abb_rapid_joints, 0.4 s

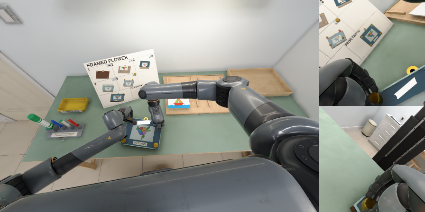R joints 60 29 -83 82 100 -89 -123, 427 -59 804, 0 1 -100, -100 -8 0, 19, tips 16 28 125, 25 63 125, 6 63 125, -13 40 66. L joints 14 45 -58 110 3 -57 62, 483 117 805, -1 0 -100, -98 18 1, 19, tips 17 -27 125, 25 -63 125, 6 -62 125, -13 -40 67. Torso joints 728. Base. Head -9 57. Camera 119 -11 1470, 54 -8 -84, -16 -99 0
T_ROB_R: MoveAbsJ [60.0,28.7,-82.7,81.6,99.9,-89.1,-123.1], vmax, fine, tool0;
T_ROB_R: g_MoveTo 18.6;
T_ROB_R: Set_thumb [16.4,27.7,124.7];
T_ROB_R: Set_index [25.0,63.1,125.1];
T_ROB_R: Set_middle [5.6,62.5,124.5];
T_ROB_R: Set_ring [-13.1,40.3,66.4];
T_ROB_L: MoveAbsJ [13.8,44.9,-57.9,110.1,2.7,-57.0,61.8], vmax, fine, tool0;
T_ROB_L: g_MoveTo 19.1;
T_ROB_L: Set_thumb [16.9,-26.9,124.7];
T_ROB_L: Set_index [25.0,-63.2,124.8];
T_ROB_L: Set_middle [5.6,-61.8,124.5];
T_ROB_L: Set_ring [-13.1,-40.5,66.7];
Set_torso [728.2];
Set_base [0.0,0.0,0.0];
Set_head [-8.9,57.1];

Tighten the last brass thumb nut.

T_ROB_R: MoveAbsJ [53.4,40.3,-77.2,91.0,103.6,-69.6,-94.1], vmax, fine, tool0;
T_ROB_R: g_MoveTo 0.0;
T_ROB_R: Set_thumb [21.0,59.3,110.8];
T_ROB_R: Set_index [24.3,49.9,119.2];
T_ROB_R: Set_middle [5.6,53.7,119.0];
T_ROB_R: Set_ring [-13.2,40.4,61.7];
T_ROB_L: MoveAbsJ [34.9,59.8,-74.9,109.4,40.8,-29.4,19.3], vmax, fine, tool0;
T_ROB_L: g_MoveTo 0.4;
T_ROB_L: Set_thumb [19.7,-57.3,112.3];
T_ROB_L: Set_index [24.2,-51.5,119.7];
T_ROB_L: Set_middle [5.6,-53.2,118.4];
T_ROB_L: Set_ring [-13.2,-40.5,62.0];
Set_base [0.1,0.0,0.0];
